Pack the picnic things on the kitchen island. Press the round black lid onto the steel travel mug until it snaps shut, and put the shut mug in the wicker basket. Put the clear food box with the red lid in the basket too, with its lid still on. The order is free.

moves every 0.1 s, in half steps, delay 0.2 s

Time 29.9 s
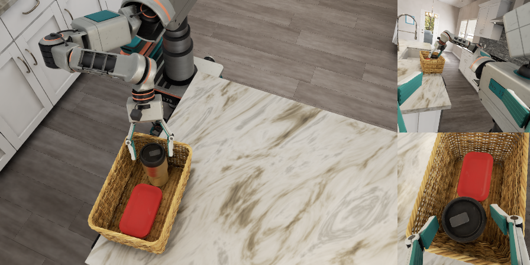C557 R457737388505586450401500490100e381699460 L556689580428507431431500572144e583762653

R499482502e501502498
R499458509500500500503
R499432518500500500503
R497410533500500500522
R495400553
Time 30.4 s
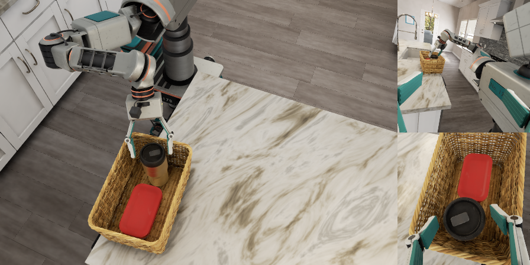C557 R457732389505586450401500490103e382698460 L556689579428507431431500572144e583762653

R493398568500500500532
R493406572e493456528
R494420563500500500508
R495442548
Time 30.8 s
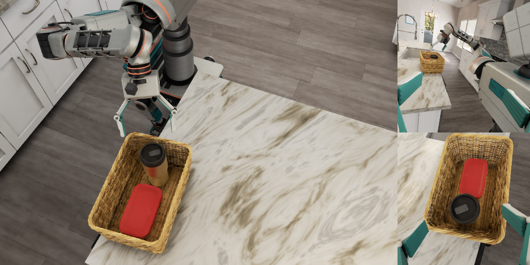C557 R456715398505586449400500490138e381690464 L556689580428507431431500572144e583762653

R496464530
R498482515
hold
hold
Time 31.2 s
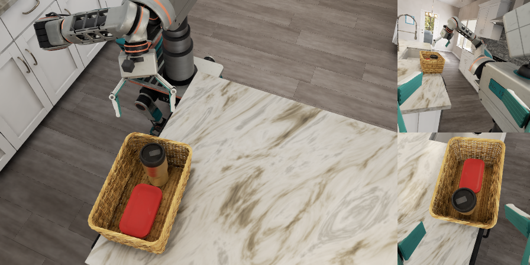C557 R455708405505586449400500490144e381686467 L556689580428507431431500572144e583762653

hold
hold
hold
R500500500
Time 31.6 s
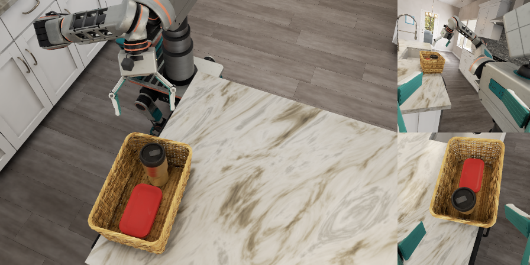C557 R455707405505586450400500490144e381686467 L556689580428507431431500572144e583762653

hold
hold
hold
hold
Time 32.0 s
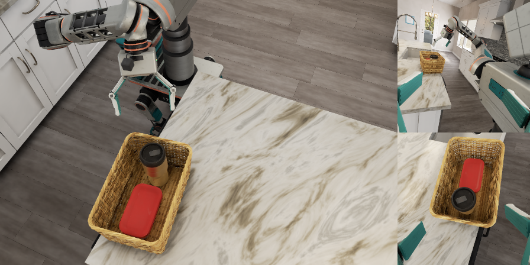C557 R455707405505586450400500490144e381686467 L556689580428507431431500572144e583762653

done
